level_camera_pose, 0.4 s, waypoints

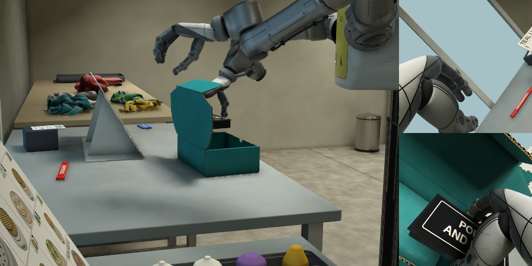R 40 277 1764, 0 100 0, -93 0 -36, 67, tips 12 10 134, 25 93 136, 6 93 136, -11 93 132. L -77 71 1400, -56 83 5, 79 55 -28, 34, tips 14 -26 134, 25 -76 135, 6 -76 136, -12 -76 131. Base. Camera 1182, 0 18 98, 100 0 0
R510569691500600500407500464067t500500500i500500500m500500500r500500500 L481518600444583505579555472034t500500500i500500500m500500500r500500500 B500500500

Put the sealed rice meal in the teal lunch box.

R519569662499600500406500465052t500524497i499487499m500492499r500497500 Lt499500500
